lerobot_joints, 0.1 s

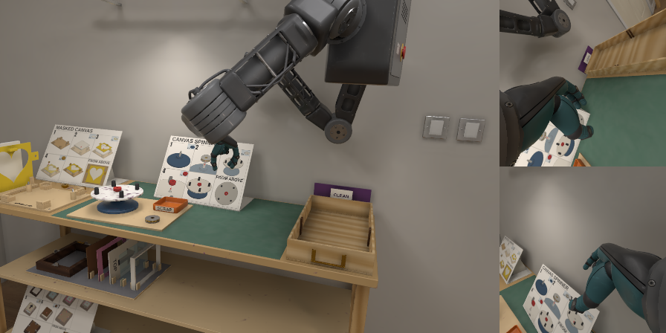R joints 9 12 -17 133 -29 -97 71, 515 -250 481, 52 6 -85, 50 -83 25, 48, tips 15 3 124, 15 90 125, 6 44 74, -10 40 66. L joints 32 39 -60 104 82 -58 -81, 408 36 258, 23 -21 -95, 46 88 -8, 45, tips 15 -17 124, 24 -77 125, 6 -77 125, -10 -40 66. Torso joints 699. Base. Camera -185 1031 533, 43 -87 -23, -89 -45 5
{"right_j1.pos": 8.7, "right_j2.pos": 11.9, "right_j3.pos": -17.0, "right_j4.pos": 132.9, "right_j5.pos": -29.0, "right_j6.pos": -96.5, "right_j7.pos": 71.0, "right_grip.pos": 50, "right_thumb_x.pos": 15.3, "right_thumb_y.pos": 3.5, "right_thumb_z.pos": 124.2, "right_index_x.pos": 14.8, "right_index_y.pos": 89.9, "right_index_z.pos": 125.4, "right_middle_x.pos": 5.9, "right_middle_y.pos": 43.6, "right_middle_z.pos": 73.8, "right_ring_x.pos": -10.1, "right_ring_y.pos": 40.2, "right_ring_z.pos": 66.1, "left_j1.pos": 32.2, "left_j2.pos": 39.0, "left_j3.pos": -60.1, "left_j4.pos": 103.6, "left_j5.pos": 82.1, "left_j6.pos": -57.8, "left_j7.pos": -80.6, "left_grip.pos": 47, "left_thumb_x.pos": 15.0, "left_thumb_y.pos": -17.0, "left_thumb_z.pos": 124.0, "left_index_x.pos": 23.6, "left_index_y.pos": -77.4, "left_index_z.pos": 125.2, "left_middle_x.pos": 6.3, "left_middle_y.pos": -77.5, "left_middle_z.pos": 125.1, "left_ring_x.pos": -9.8, "left_ring_y.pos": -40.1, "left_ring_z.pos": 66.5, "t1.pos": 698.7, "forward.pos": 0.0, "left.pos": 0.0, "turn_left.pos": 0.0}

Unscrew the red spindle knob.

{"right_j1.pos": 8.7, "right_j2.pos": 11.9, "right_j3.pos": -17.1, "right_j4.pos": 132.9, "right_j5.pos": -29.1, "right_j6.pos": -96.6, "right_j7.pos": 71.0, "right_grip.pos": 50, "right_thumb_x.pos": 15.1, "right_thumb_y.pos": 3.5, "right_thumb_z.pos": 124.8, "right_index_x.pos": 15.4, "right_index_y.pos": 89.9, "right_index_z.pos": 125.7, "right_middle_x.pos": 5.9, "right_middle_y.pos": 43.6, "right_middle_z.pos": 73.9, "right_ring_x.pos": -10.1, "right_ring_y.pos": 40.2, "right_ring_z.pos": 65.8, "left_j1.pos": 32.2, "left_j2.pos": 39.1, "left_j3.pos": -60.1, "left_j4.pos": 103.7, "left_j5.pos": 82.1, "left_j6.pos": -57.8, "left_j7.pos": -80.6, "left_grip.pos": 47, "left_thumb_x.pos": 15.2, "left_thumb_y.pos": -16.7, "left_thumb_z.pos": 124.0, "left_index_x.pos": 23.6, "left_index_y.pos": -77.0, "left_index_z.pos": 124.9, "left_middle_x.pos": 6.0, "left_middle_y.pos": -77.0, "left_middle_z.pos": 125.9, "left_ring_x.pos": -9.8, "left_ring_y.pos": -40.1, "left_ring_z.pos": 66.6, "t1.pos": 698.7, "forward.pos": 64.3, "left.pos": 10.3, "turn_left.pos": -1.0}
